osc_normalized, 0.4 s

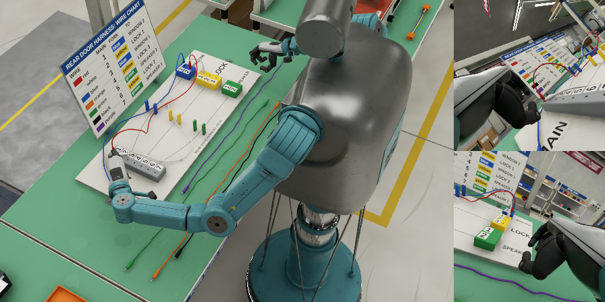R 409 -324 82, 29 26 -92, 95 -21 24, 5, tips 18 32 106, 18 62 108, 7 43 74. L 580 298 86, 50 -50 -71, -58 42 -70, 8, tips 18 -30 107, 18 -64 108, 6 -43 74. Base. Camera -252 1070 1443, 32 -56 -77, -87 -49 -1

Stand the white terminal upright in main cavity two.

[-0.253, -0.090, -0.093, -0.327, 0.117, 0.077, 0.89, 0.000, 0.000, 0.000, 0.000, 0.000, 0.000, 0.000, 0.000, 0.000, 0.022, -0.022, -0.029, 0.437, 0.049, -0.022, 0.82, 0.000, 0.000, 0.000, 0.000, 0.000, 0.000, 0.000, 0.000, 0.000, 0.000, 0.000, 0.000]
